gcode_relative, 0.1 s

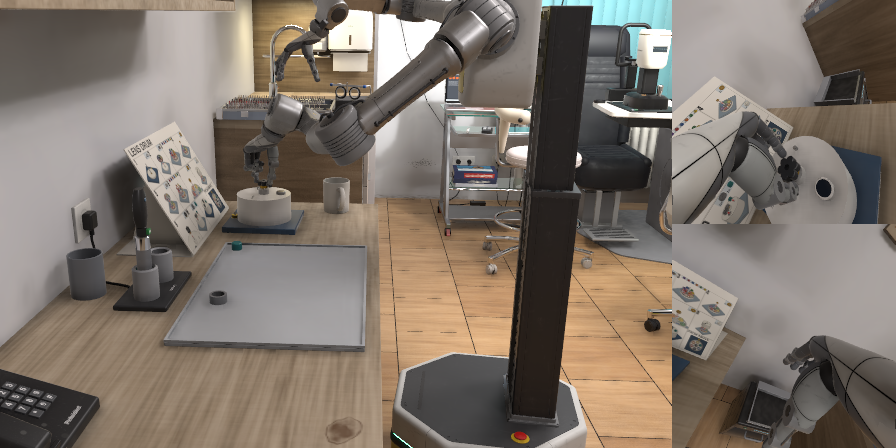R 634 -296 379, 0 0 -100, 100 -8 0, 104, tips 9 -10 133, 25 112 135, 7 113 135, -11 113 131. L 654 33 129, 1 -2 -100, -83 55 -2, 24, tips 14 -23 134, 16 -79 135, 7 -47 80, -11 -44 71. Base. Camera 117 1794 574, 18 -94 -30, -98 -19 1

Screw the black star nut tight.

T2 G91 G1 X0.0 Y0.0 Z0.0 A-0.1 B0.1 C11.7 S20.4
T2 M100 (thumb) -0.1 -2.1 0.5
T2 M100 (index) 0.1 2.3 0.0
